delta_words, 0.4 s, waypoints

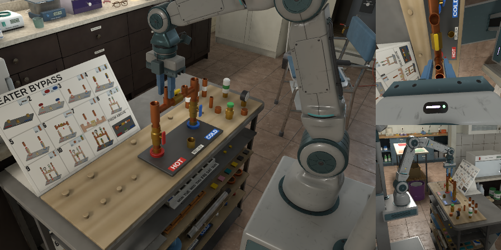R -57 465 832, 0 100 -1, 80 -1 -59, 27. Base. Camera 696, 1 58 82, 100 -2 0

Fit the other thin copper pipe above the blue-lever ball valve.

R right 4 up 33 away 8 B500500500
